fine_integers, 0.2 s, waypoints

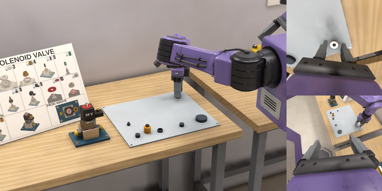R 305 28 1173, 19 72 -67, 98 -13 14, 94. L 618 230 873, 0 -1 -100, 88 -48 0, 44. Base. Camera -1035 912 1782, 85 -27 -46, -31 -95 -2
30455,2822,117303,-18542,-17247,-9481,9400,61786,22971,87285,26961,16035,-47,4419,0,0,0

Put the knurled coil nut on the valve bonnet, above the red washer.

30437,2839,117307,-18540,-17249,-9483,9400,61798,22973,86168,26958,16032,-32,4419,7,0,2
